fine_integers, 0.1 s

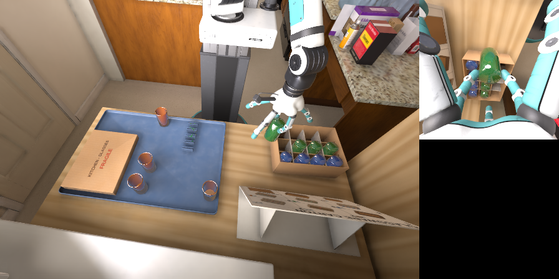R 518 234 1019, 0 -1 -100, -72 70 0, 158, tips 0 -118 127, 111 -36 129, 19 27 154, -69 95 129, -28 -9 153. Base. Camera 986 47 1552, -56 -6 -83, -14 99 2
51815,23406,101946,12169,-28889,76,15810,0,-11838,12691,11146,-3602,12948,1927,2686,15390,-6903,9467,12933,-2780,-876,15256,0,0,0

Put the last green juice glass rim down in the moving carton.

51440,28453,102211,16079,-26984,60,14807,0,-11845,12684,11144,-3599,12954,1513,2300,15234,-6938,9514,12880,-2273,-563,15093,0,-1,1
